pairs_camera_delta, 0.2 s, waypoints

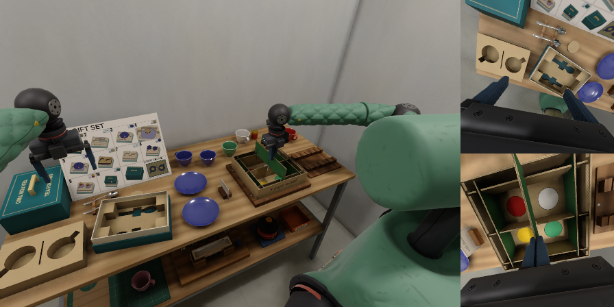R 188 15 1040, -3 81 59, 89 -25 37, 2. L -473 53 689, -2 81 59, 85 -29 44, 110. Base. Camera 755, 2 -81 -59

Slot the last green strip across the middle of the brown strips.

R: position x=+0 y=+11 z=+7 grip=-2 | L: position x=+0 y=+0 z=+0 rotation rx=+0.0 ry=+0.0 rz=+0.1
